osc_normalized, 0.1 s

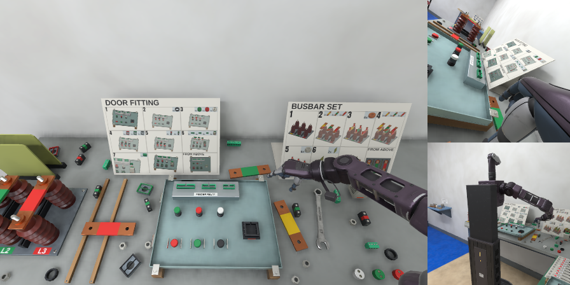R 450 -287 103, 11 30 -95, 55 78 31, 51, tips 13 -6 104, 12 80 106, 5 36 62, -9 34 56, -18 33 50. Base. Head -9 49. Camera 128 -15 715, 65 -10 -75, -15 -99 0

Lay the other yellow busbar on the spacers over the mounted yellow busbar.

[-0.062, -0.009, -0.007, -0.047, 0.021, 0.109, 0.12, 0.000, 0.029, -0.034, 0.001, -0.019, -0.015, 0.000, 0.000, 0.000, 0.000, 0.000, 0.000, 0.000, 0.000, 0.000, 0.000, 0.000, 0.000, 0.000, 0.000]
